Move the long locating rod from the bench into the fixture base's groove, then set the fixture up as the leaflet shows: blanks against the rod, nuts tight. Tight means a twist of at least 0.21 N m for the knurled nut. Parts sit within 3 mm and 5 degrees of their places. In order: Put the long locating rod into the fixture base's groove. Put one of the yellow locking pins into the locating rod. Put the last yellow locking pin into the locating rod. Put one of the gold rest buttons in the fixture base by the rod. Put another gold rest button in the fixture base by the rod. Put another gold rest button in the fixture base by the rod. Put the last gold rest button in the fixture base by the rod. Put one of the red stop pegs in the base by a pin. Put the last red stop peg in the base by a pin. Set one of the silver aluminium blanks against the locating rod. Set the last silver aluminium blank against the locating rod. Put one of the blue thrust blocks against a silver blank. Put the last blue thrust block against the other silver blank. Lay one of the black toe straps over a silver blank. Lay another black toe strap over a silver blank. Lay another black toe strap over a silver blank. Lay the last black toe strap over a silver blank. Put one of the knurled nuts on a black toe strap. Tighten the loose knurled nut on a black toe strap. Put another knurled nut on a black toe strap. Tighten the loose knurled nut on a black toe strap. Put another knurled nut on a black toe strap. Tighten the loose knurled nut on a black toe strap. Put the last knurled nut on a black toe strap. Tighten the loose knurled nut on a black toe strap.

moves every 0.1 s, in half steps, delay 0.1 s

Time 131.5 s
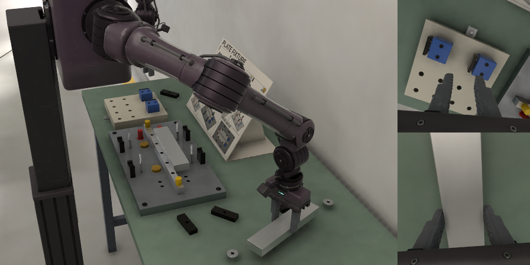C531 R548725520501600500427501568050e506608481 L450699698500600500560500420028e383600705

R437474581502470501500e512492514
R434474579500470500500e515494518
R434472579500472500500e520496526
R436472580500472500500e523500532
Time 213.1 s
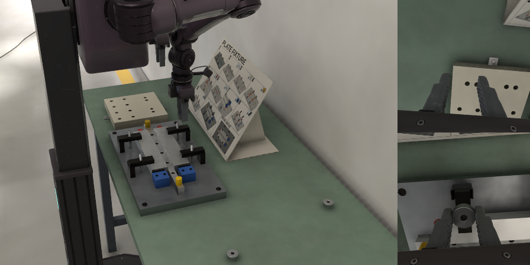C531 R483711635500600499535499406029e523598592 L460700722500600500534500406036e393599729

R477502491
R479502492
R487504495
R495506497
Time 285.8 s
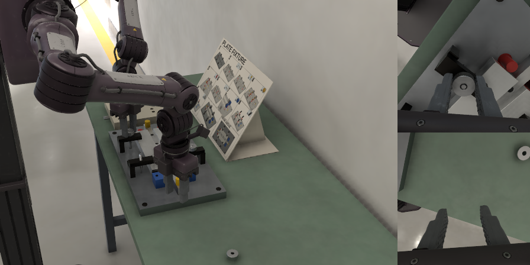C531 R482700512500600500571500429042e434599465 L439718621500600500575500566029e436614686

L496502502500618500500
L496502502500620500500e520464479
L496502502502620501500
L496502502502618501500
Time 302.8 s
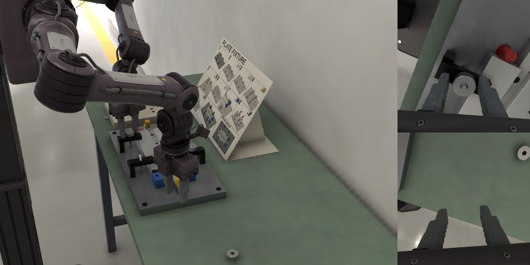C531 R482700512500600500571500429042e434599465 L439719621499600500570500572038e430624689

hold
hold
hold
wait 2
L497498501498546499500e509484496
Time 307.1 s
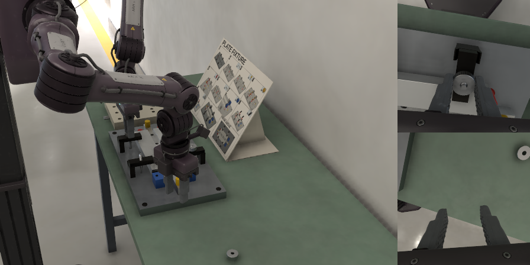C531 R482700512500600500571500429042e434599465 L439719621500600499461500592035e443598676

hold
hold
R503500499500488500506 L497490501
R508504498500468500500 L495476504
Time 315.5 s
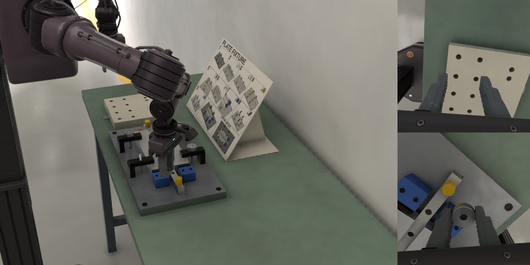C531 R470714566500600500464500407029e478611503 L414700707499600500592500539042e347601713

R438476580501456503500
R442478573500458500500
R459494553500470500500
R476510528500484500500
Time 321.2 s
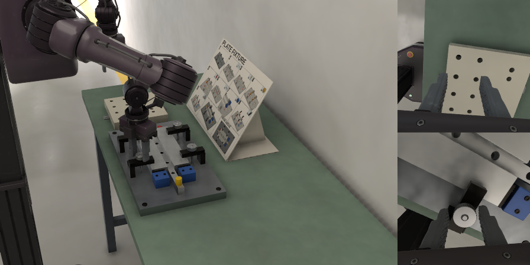C531 R452718585500600500579500439038e481625522 L414700707500600500592500539042e347601713

R499500497500410500500
R499498497500390500500
R499498497500388500500e511474516
R499500497500388500500
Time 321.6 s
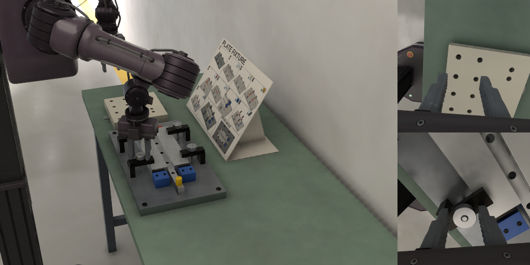C531 R452718585500600500600500490038e482622524 L414700707500600500592500539042e347601713

R501500498500388500500
R499498497500386500500e509472520
R499498497500386500500
R498500499500388500500
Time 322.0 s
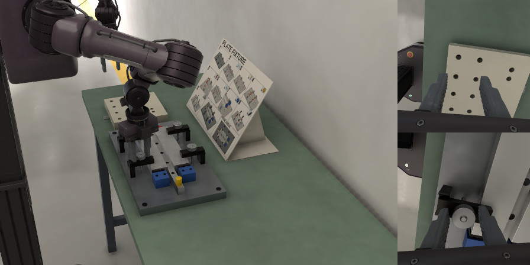C531 R452718585500600500565500576038e485615528 L414700707500600500592500539042e347602713

R498500499500388500500e506474525
R498498499500388500500
R498498499500388500500
R498500496500388500500e506472522
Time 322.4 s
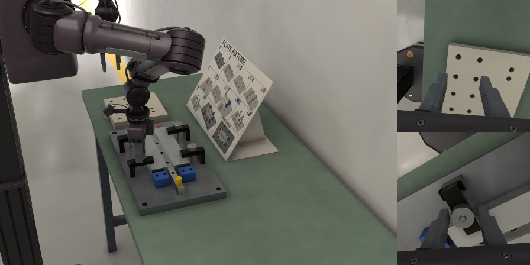C531 R452718586500600500485500599038e486609533 L414700707500600500592500539042e347602713

R498500496500388500500
R499498497502388501500e500486507
R499498497502388501500e500500493
R499498497500386500500e500504496
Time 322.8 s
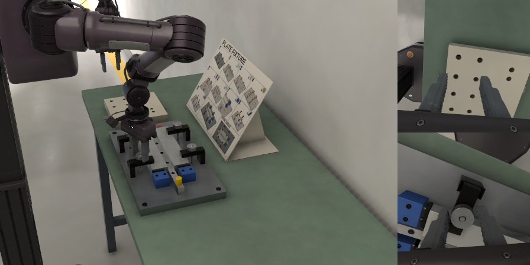C531 R452718586500600500422500562038e487606536 L414700707500600500592500539042e347602713

R499500497500386500500e500502500
R498500499500388500500e500500504
R497500498500388500500e499504502
R498498496500388500500
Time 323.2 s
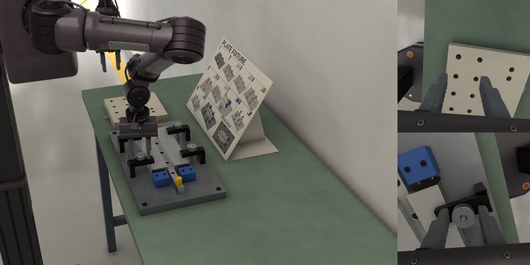C531 R452718586500600500402500481038e487606536 L414700707500600500592500539042e347601713

R499498497500396500462e501500498
R501500498500434500500
Re501508491
hold
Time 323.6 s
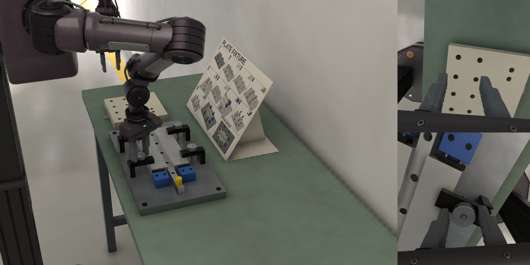C531 R452718586500600500438500421038e487607535 L414700707500600500592500539042e347602713

R498500496500500500500
hold
R498498499500508500500
R498498499500548500500
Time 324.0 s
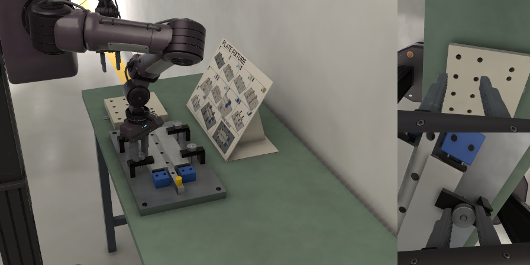C531 R452718585500600500438500422029e487607535 L414700707500600500592500539042e347602713

R498498499501590498500
R498498499501608498500
R497498498500612500500
R497498498500612500500
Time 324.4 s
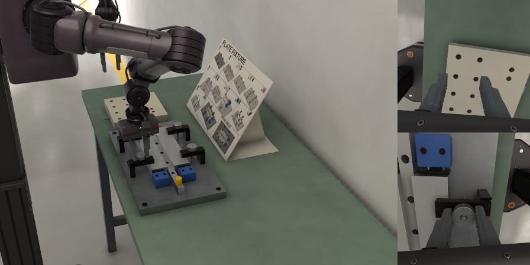C531 R452718585500600500406500466029e486611531 L414700707499600500592500539042e347602713

R497498498501612498500e494522483
R497498498501612498500
R497498498500614500500
R497498498500614500500
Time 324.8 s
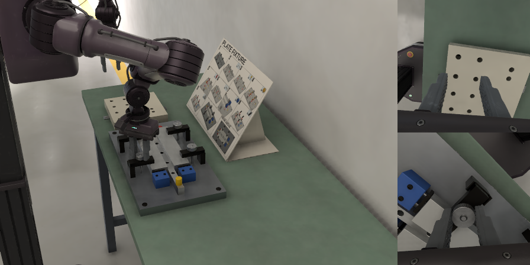C531 R452718585500600500419500558029e484619526 L414700707499600500592500539042e347601713

R497498498500612500500
R497498498500612500500e492520490
R497498498500612500500
R496498500500612500500
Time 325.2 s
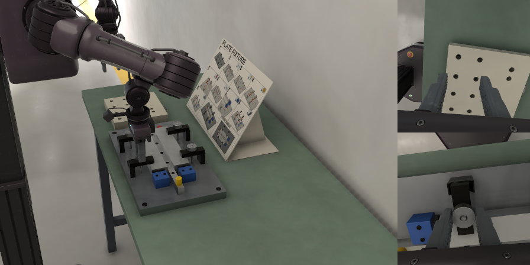C531 R452718585500600500480500598029e482623523 L414700707499600500592500539042e347601713

R496498500500612500500e495512497
R496498500500612500500e502496504
R496498500500614500500
R496498500500614500500e502498504
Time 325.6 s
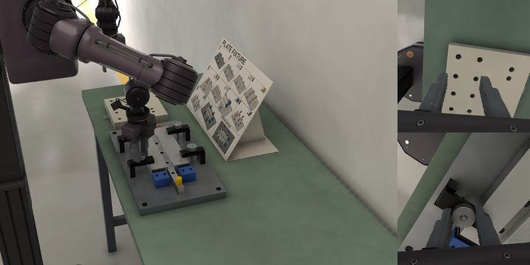C531 R452718585500600500561500579029e481625522 L414700707500600500592500539042e347601713

R496498500500612500500e504496505
R496498500500612500500e498504499
R497498501500612500500e502498501
R497498501501612498500e502500501
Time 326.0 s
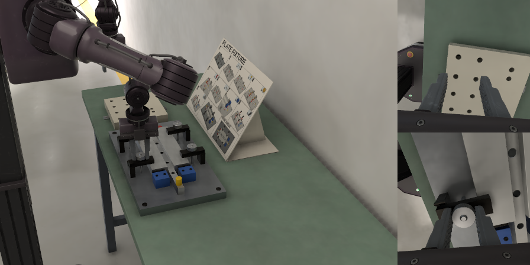C531 R452718585500600499600500506029e481626522 L414700707500600500592500539042e347602713

R497498501501606498500
R497498501500566500500
hold
hold
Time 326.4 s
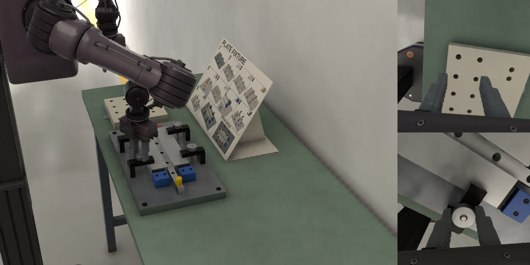C531 R452718585500600499579500438029e480627521 L414700707500600500592500539042e347602713

R497498501503500499500
hold
hold
R497498501500498500510
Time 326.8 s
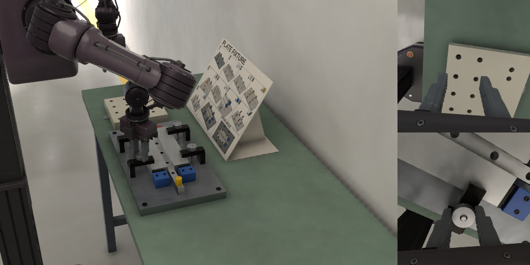C531 R452718585500600500578500438029e480627521 L414700707500600500592500539042e347602713

R497498501500498500509
hold
hold
hold
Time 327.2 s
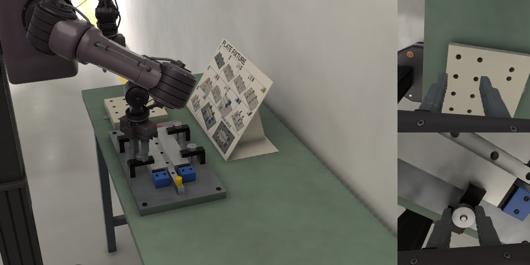C531 R452718585500600500579500438038e480627521 L414700707500600500592500539042e347602713

hold
R500498496500492500500
R500498496500452500500e507486504
R498500496502410501500
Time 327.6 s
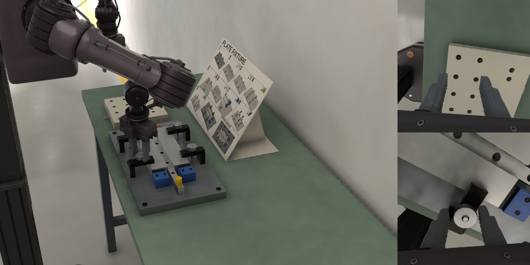C531 R452718586500600499583500444038e480626522 L414700707500600500592500539042e347602713

R498500499502392501500
R499500497500388500500e511478516
R499498497501386498500
R498498499501386498500
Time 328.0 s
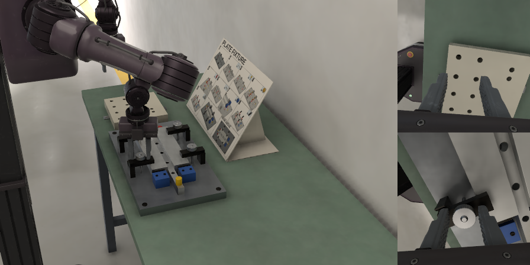C531 R452718585500600500598500522038e483622524 L414700707499600500592500539042e347602713

R499498497500388500500e510474518
R499500497500388500500
R499500497500388500500
R498498496500388500500e508472521
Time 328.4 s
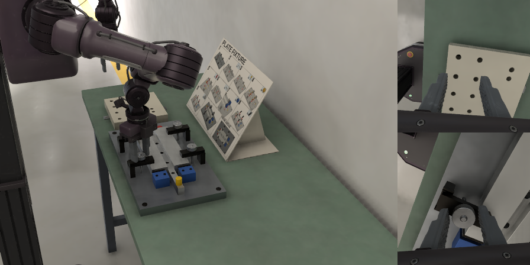C531 R452718585500600500547500588038e484617527 L414700707500600500592500539042e347602713

R498498499500388500500
R498498499500388500500
R499500497500386500500e508470521
R499498497502386501500
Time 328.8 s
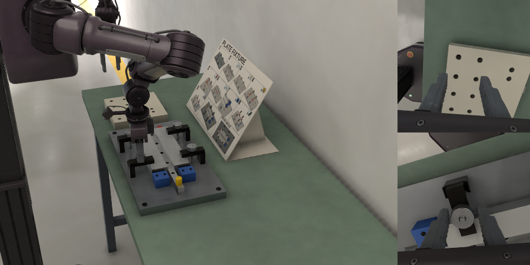C531 R452718586500600500464500593038e486610532 L414700707499600500592500539042e347602713

R499498497502388501500
R498500496500388500500e502484515
R498500496500388500500e501488514
R498498499500388500500e501502498
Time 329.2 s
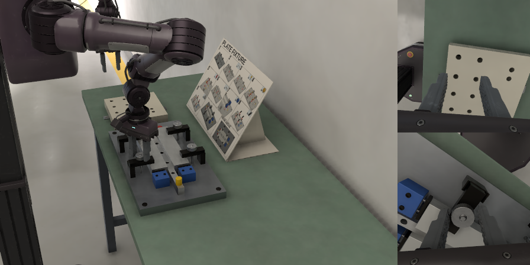C531 R452718585500600500410500544038e487607535 L414700707500600500592500539042e347602713

R499498497500388500500
R499500497500388500500e501502498
R498500499502386501500
R499500497502396501462e498500499
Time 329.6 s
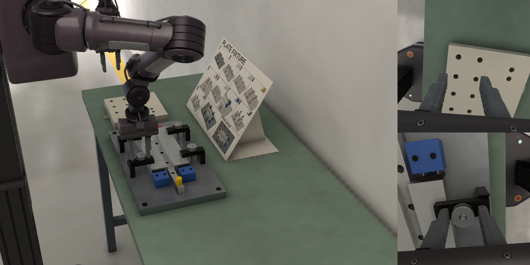C531 R452718586500600500413500451038e487606536 L414700707500600500592500539042e347602713

R499498497500436500500e499508495
R499498497500478500500
R499500497
hold
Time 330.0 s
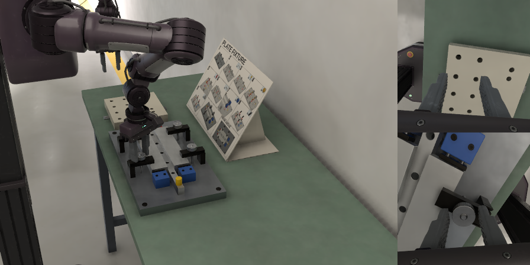C531 R452718586500600500438500421030e487607535 L414700707500600500592500539042e347602713

hold
R499500497501508498500
R499500497501548498500
R499500497500590500500
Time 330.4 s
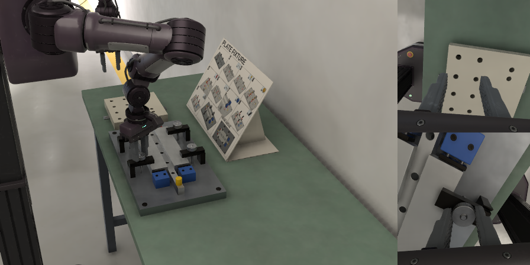C531 R452718586500600500433500426029e487608534 L414700707500600500592500539042e347602713

R499500497500610500500
R498500496500612500500
R498500496500612500500
R498500496500612500500
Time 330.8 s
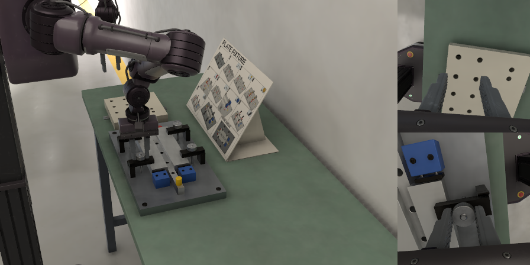C531 R452718586500600500401500487029e486613530 L414700707500600500592500539042e347602713

R498500496500612500500
R497500498500612500500e493522489
R495500497500612500500
R495500497500612500500
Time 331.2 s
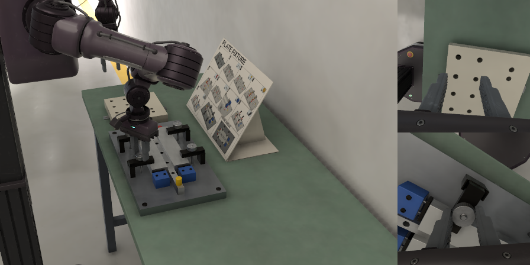C531 R452718586500600500425500567029e484619526 L414700707500600500592500539042e347602713

R495500497500614500500
R494500499500614500500e492520493
R494500499500612500500
R494500499500612500500e493516496
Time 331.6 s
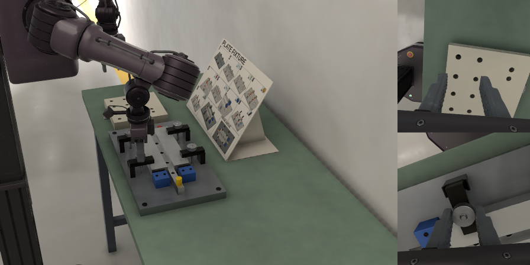C531 R452718585500600500512500599029e481625522 L414700707499600500592500539042e347602713

R496498500500612500500e501500503
R496498500502612501500
R495498501502614501500e502498501
R495498501502614501500e502496504
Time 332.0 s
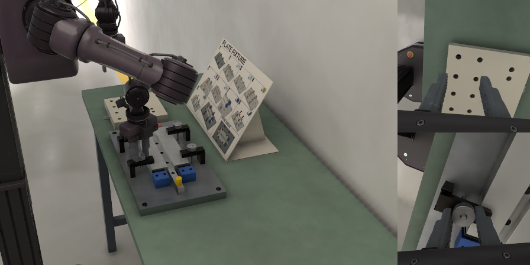C531 R452718585500600500576500565029e481626522 L414700707499600500592500539042e347602713

R495498501502612501500e500500500
R496498502502612501500e501498503
R496498502500612500500
R497498501501606498500e494512494
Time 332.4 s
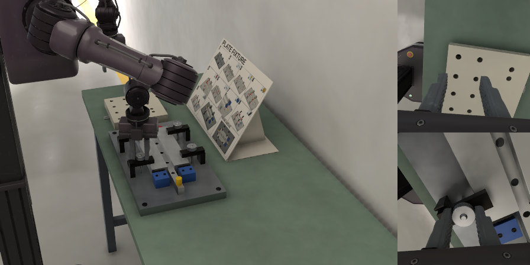C531 R452718585500600499597500474029e481626522 L414700707500600500592500539042e347602713

R497498501503566499500
hold
hold
hold
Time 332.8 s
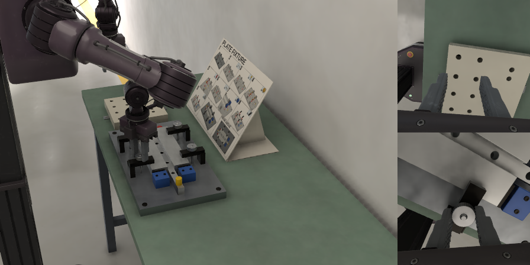C531 R452718585500600500579500438029e480627521 L414700707500600500592500539042e347602713

R499498502500500500510
R499498502500500500509
hold
hold
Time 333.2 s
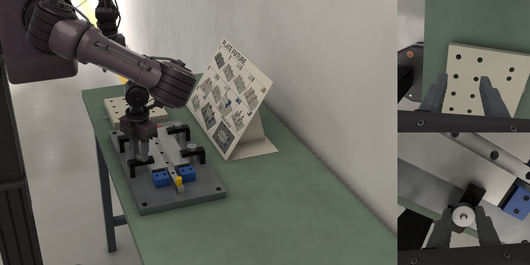C531 R452718585500600499579500438029e480627521 L414700707500600500592500539042e347602713

hold
hold
R498500496502474501500
R499500495502428501500
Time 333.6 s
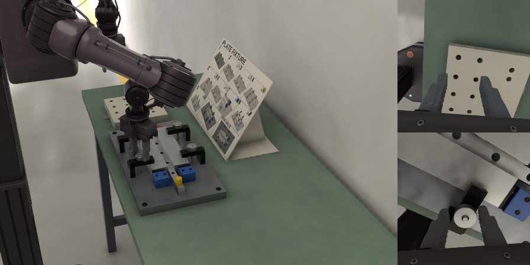C531 R452718586500600500580500440038e480627522 L414700707500600500592500539042e347602713

R500498496500398500500e512478512
R498498499501390498500
R498500499501388498500
R499500497500386500500e511474516
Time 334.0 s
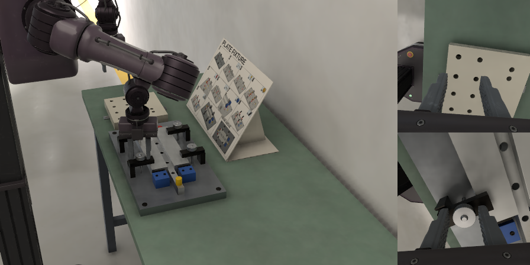C531 R452718586500600500598500522038e482623523 L414700707500600500592500539042e347602713

R498498496500386500500
R499498497500388500500
R498500496500388500500e509474520
R498500499500388500500
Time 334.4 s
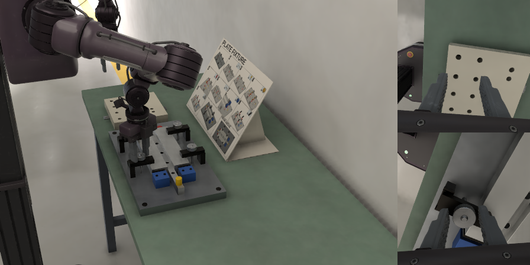C531 R452718585500600500547500588038e485617527 L414700707500600500592500539042e347602713

R498498499500388500500
R499498497500388500500
R499498497500388500500e509468520
R499500497500386500500
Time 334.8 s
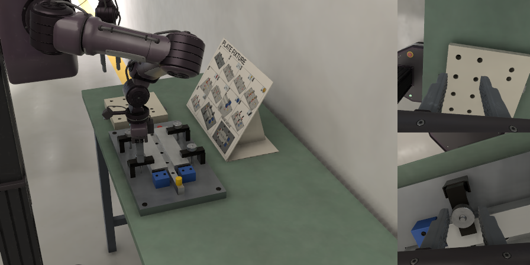C531 R452718585500600499475501597038e486613530 L414700707500600500592500539042e347602713

R499500497502386501500
R499500497502388501500
R498498496500388500500e502486513
R498498499500388500500e501496505
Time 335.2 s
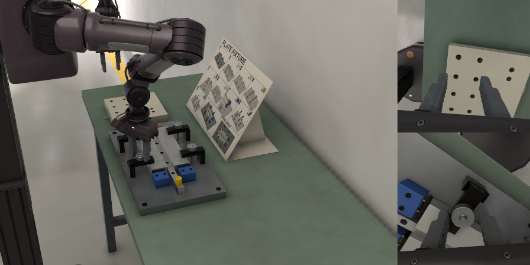C531 R452718585500600500406500534038e487606535 L414700707499600500592500539042e347602713

R498500499500388500500e502500501
R499500497500388500500e502498501
R499500497500388500500e501498503
R499498497502388501500e500494500
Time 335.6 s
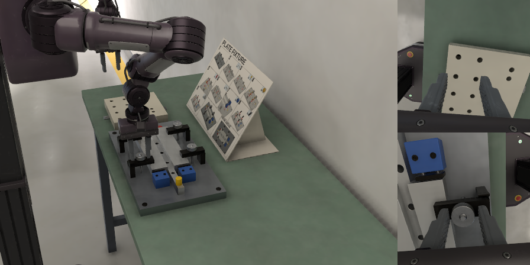C531 R452718585500600500413500451038e487606536 L414700707500600500592500539042e347602713

R499498497502412501462e499504490
R499498497500458500500
hold
hold
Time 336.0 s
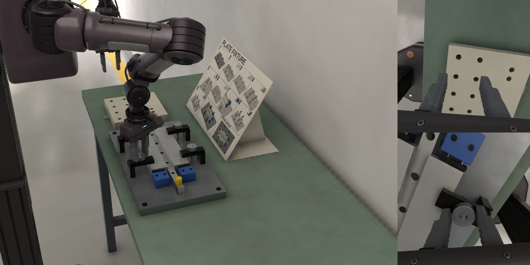C531 R452718585500600500438500421029e487606535 L414700707499600500592500539042e347601713

hold
hold
R498500499500526500500
R498500499500574500500
R498500499500608500500
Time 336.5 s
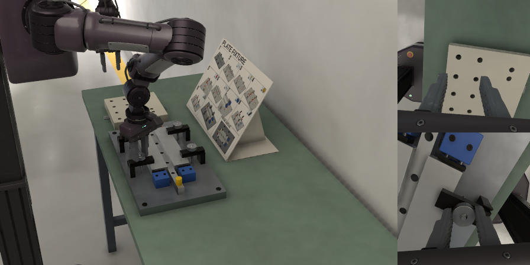C531 R452718585500600500427500432029e487609533 L414700707500600500592500539042e347601713

R498500499500616500500
R497500498500618500500
R497500498500618500500
R497500498500618500500
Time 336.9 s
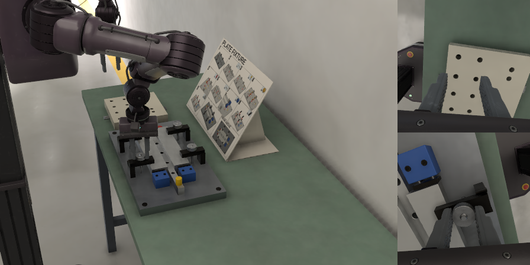C531 R452718586500600500400500502029e485614529 L414700707499600500592500539042e347601713

R497500498500618500500e492524486
R497500498500618500500
R497500498500618500500
R497500498500618500500
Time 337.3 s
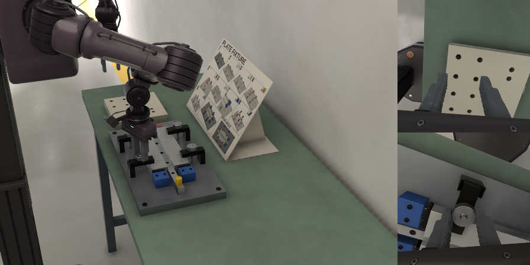C531 R452718585500600500448500586029e483621524 L414700707500600500592500539042e347601713

R497500498500618500500e491522492
R496500500500618500500
R496498500500618500500e495512497
R496498500500616500500e500500504
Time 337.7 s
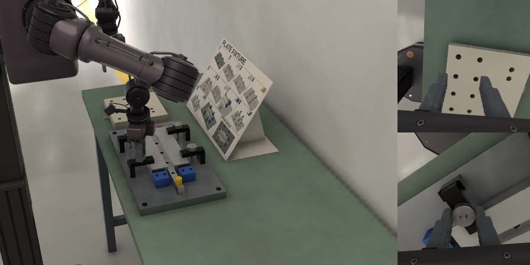C531 R452718585500600500535500594029e481625522 L414700707500600500592500539042e347602713

R496498500500618500500
R496498500500618500500e501500503
R496498500500618500500e502498504
R496498500502616501500e501496503
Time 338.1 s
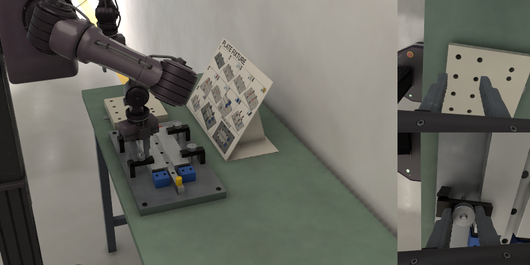C531 R452718585500600500595500532029e481625522 L414700707499600500592500539042e347602713

R497498501502618501500e502496501
R497498498500618500500
R497498498500618500500
R497498498500592500500e492514493
